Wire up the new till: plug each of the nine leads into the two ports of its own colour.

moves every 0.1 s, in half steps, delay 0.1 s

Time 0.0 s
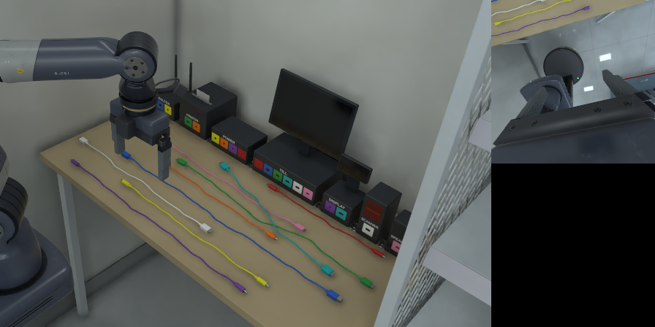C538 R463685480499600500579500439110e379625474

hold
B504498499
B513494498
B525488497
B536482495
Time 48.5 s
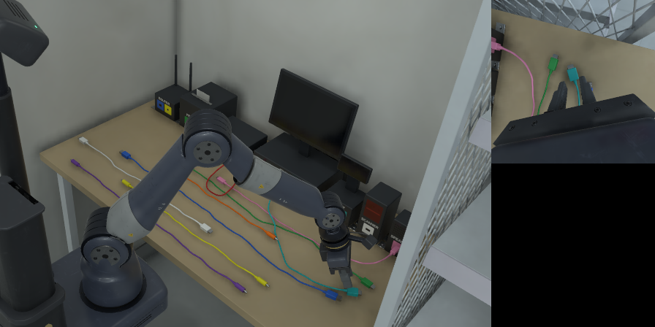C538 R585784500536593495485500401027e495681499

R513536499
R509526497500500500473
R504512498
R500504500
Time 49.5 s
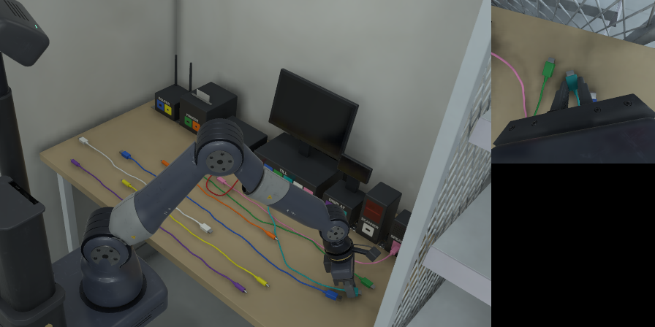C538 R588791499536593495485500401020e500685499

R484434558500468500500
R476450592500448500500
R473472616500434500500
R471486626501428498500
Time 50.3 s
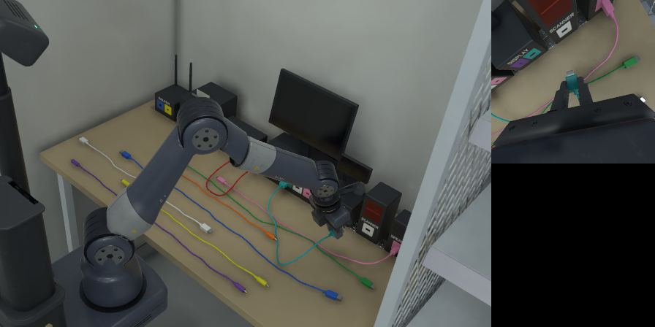C538 R578778542528593523563500422020e492680510

R510530569500474500500
R521530545500490500500
R520524527
R511514512
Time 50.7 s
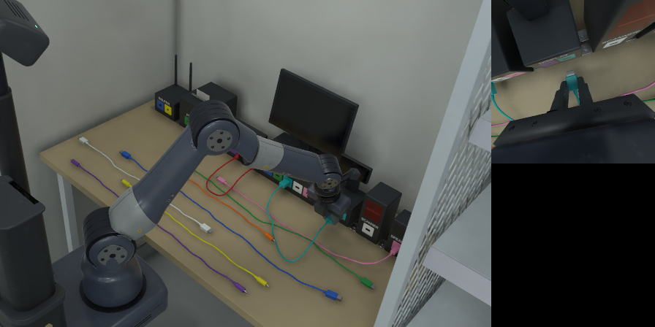C538 R580784555523593528576501435020e498686516

hold
R498498499501500498500
hold
hold
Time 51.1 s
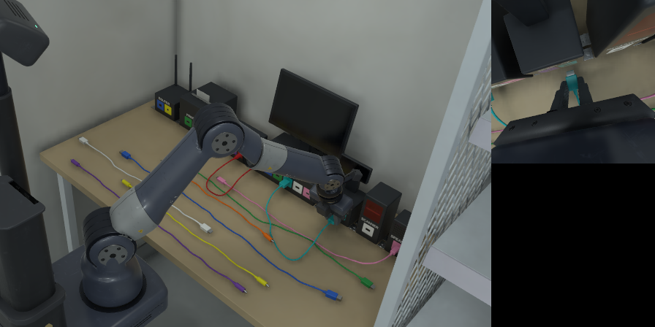C538 R581785556524593528576501435020e499687516

hold
R506498509
R515496517
R517498518
R515498517501502498500
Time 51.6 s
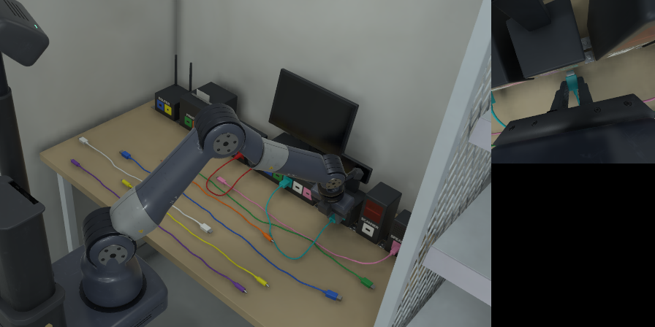C538 R583785558524593528576501435020e500688517

R516498520
R519498522503500495500
R519498522
R512498515
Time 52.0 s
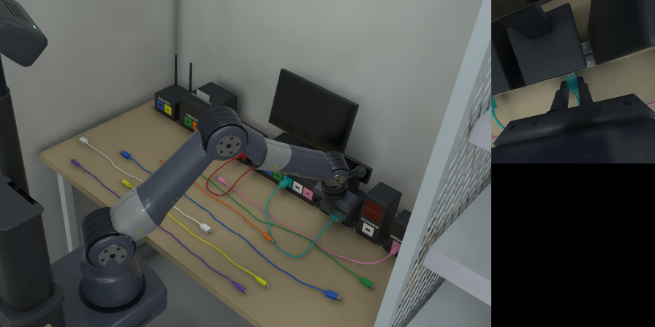C538 R585785560523594527575500434020e501690519

R504498505504500498500
R496498495501500498500
R494496494
hold
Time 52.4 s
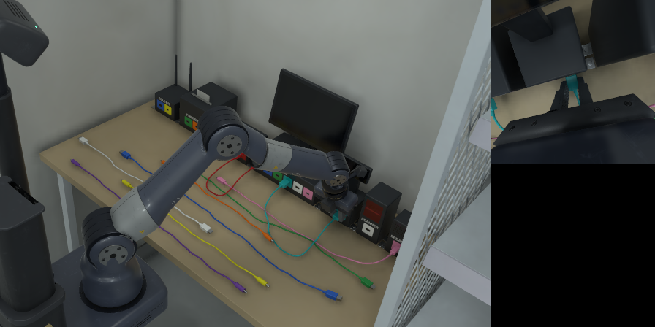C538 R585785560523593527576500434020e501690519

hold
R496496499
R499496502502500501511
hold
R498496499500500500500
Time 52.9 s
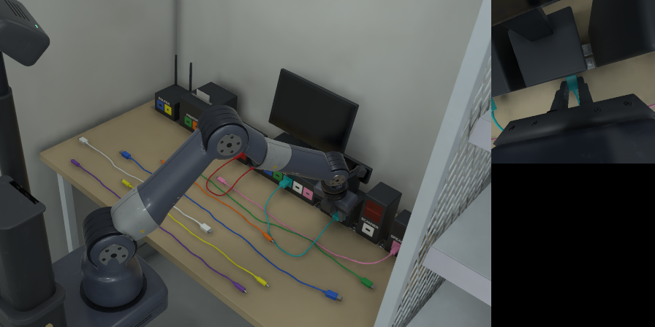C538 R585785561524593528575500434026e501690518

R498498499
R498496499
R493478493
R483456482
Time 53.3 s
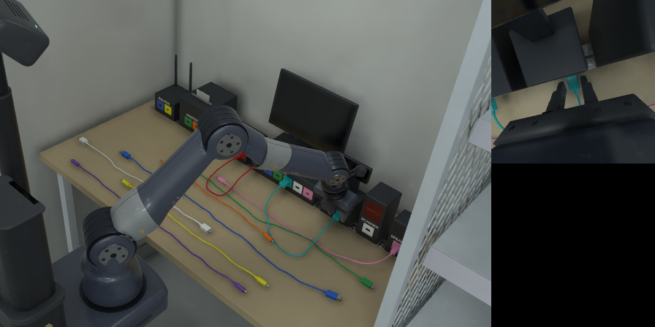C538 R585784560524593527575500434031e501690518

R463440464500494500500
R447436454499484502496
R440456468497462501500
R441486495496440502496
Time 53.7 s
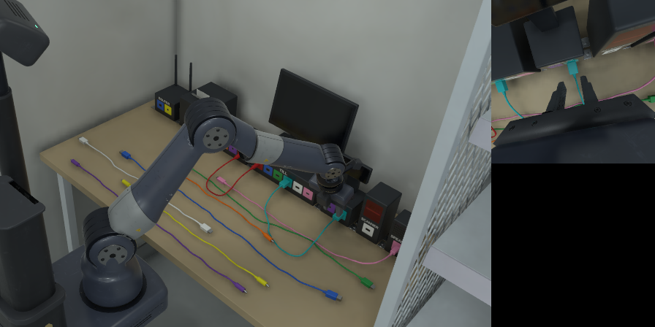C538 R578773554522593528579500438028e493681513

R446502510495428504500
R446504513493424503497
R446506513494426501500
R449506512496428500497
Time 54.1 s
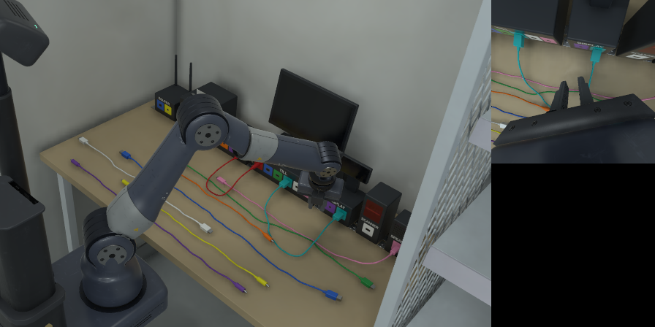C538 R566772554505595532599500484021e490679512

R449506510496426500500
R449504510496424500497
R451504509494426498500
R454506508494430498500
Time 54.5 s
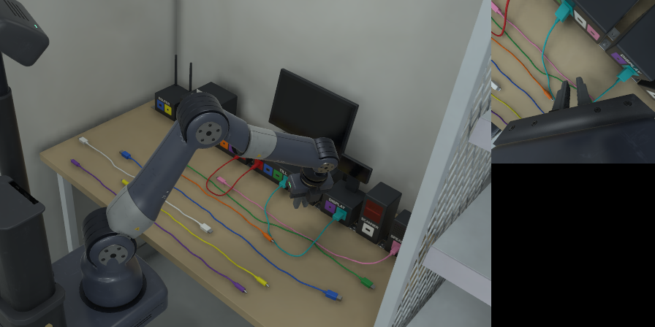C538 R555773557489596527593500538015e490680515

R459516509497442498500
R467528507498458499500
R478534507498478499500
R488532507
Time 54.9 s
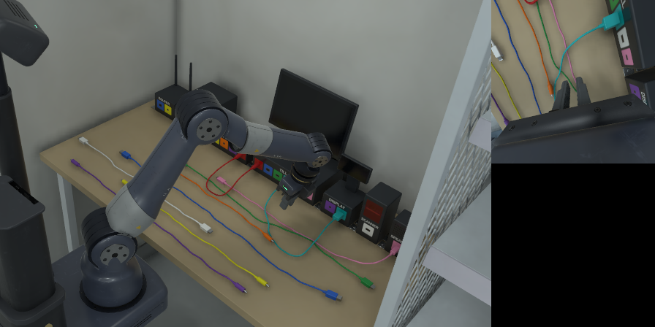C538 R546777558480597517568501573015e490680518

R493518503
hold
hold
hold
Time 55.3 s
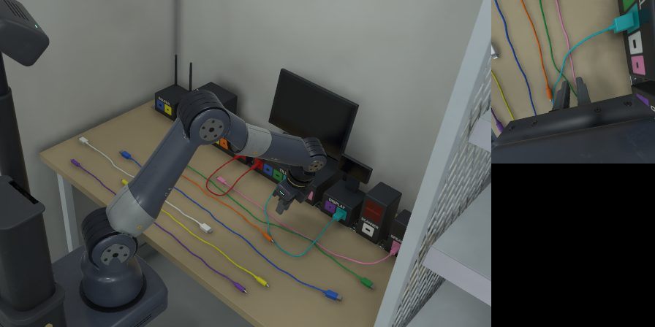C538 R545781559480597516566501575015e490681519

hold
R495514504500508500500
R492530509502514501500
R490538512502516501500
R490540512500514500500
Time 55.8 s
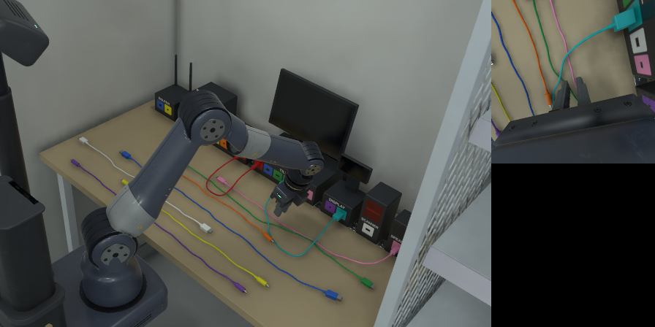C538 R544786561481596518571501571015e491682520

R492534509
R492528505501502498485
R496514502
hold
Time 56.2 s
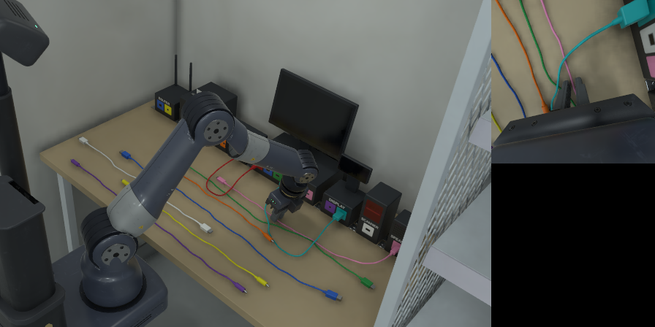C538 R542793563482597519574500567008e493684522

hold
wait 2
R515496491
R535494480
R551496469
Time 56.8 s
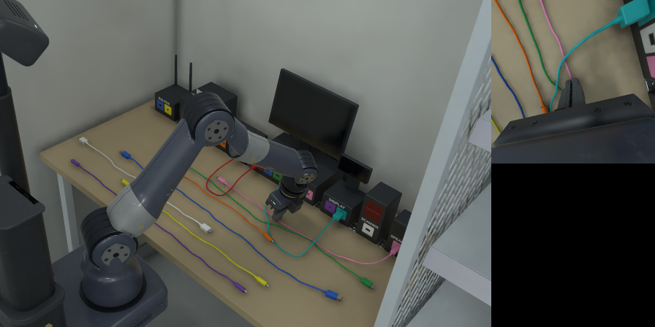C538 R545792562482597519574500567002e494685521

R559498464
R566498461
R564500463
R551502469
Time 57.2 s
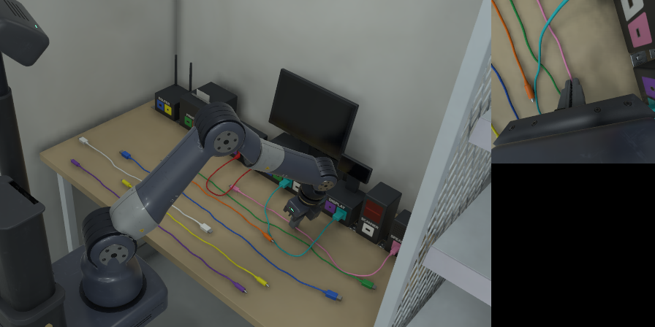C538 R558792554482596519574500567002e502691518

R539504477500500500519
R519502489
hold
hold
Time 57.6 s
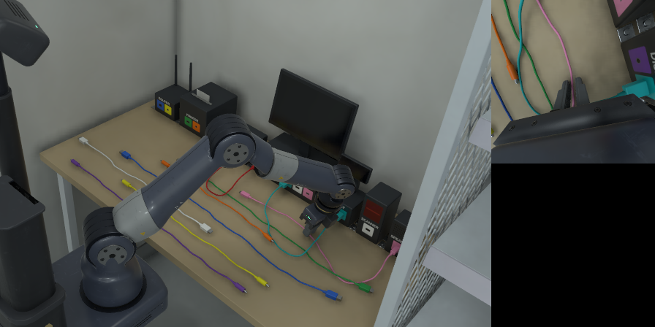C538 R565793550481596519574501567017e506694517

R498496499
R503478495
R502460494
R481450511502498501500
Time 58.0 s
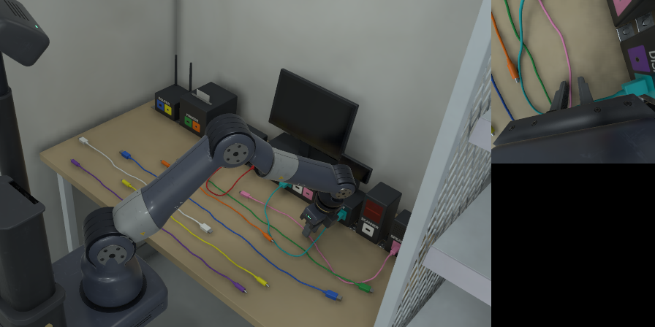C538 R566790550482596519574500567021e504692516

R451450535503496502500
R424460558504496505500
R408472572506496506500
R402480577507494507500
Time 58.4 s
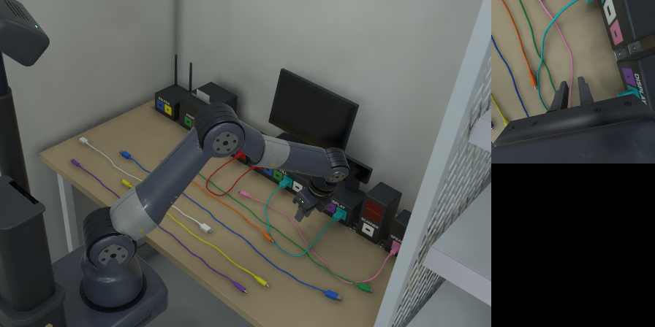C538 R556781557480596521573500569021e498686518

R402482577507494507500
R407482573506494506500
R414486566506494506500
R438502548
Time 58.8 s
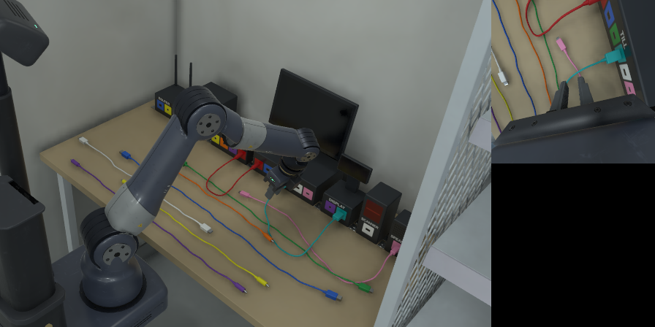C538 R533777575474594524569501572021e485679524

R463516528503498502500
R485514512
hold
R499500497
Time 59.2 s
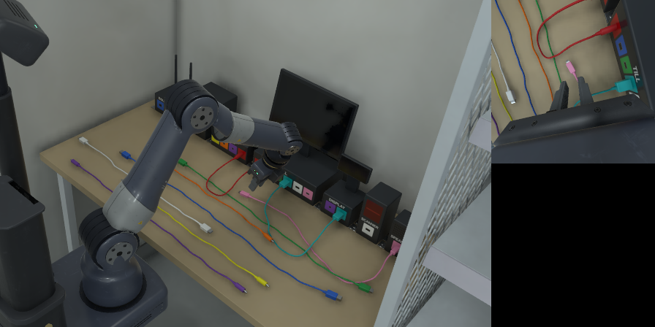C538 R526779581472593525568500573021e483679526

hold
hold
hold
R491514506499488502500
R483530515499476502500
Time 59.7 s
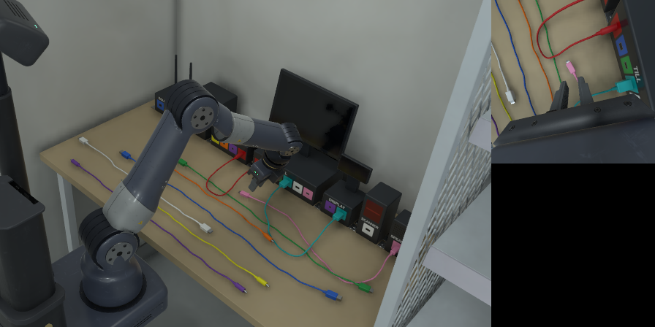C538 R526780580472593526568500573021e483679525

R477542521500472500500
R475546520500472500500
R480542513500482500500
R486532507500492500479
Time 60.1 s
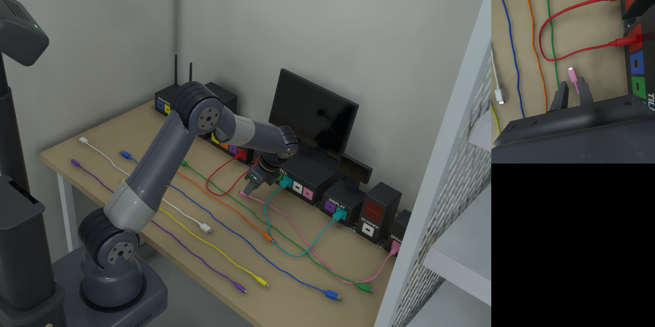C538 R522788584467593519553501585021e487684531

R492516502
hold
hold
hold
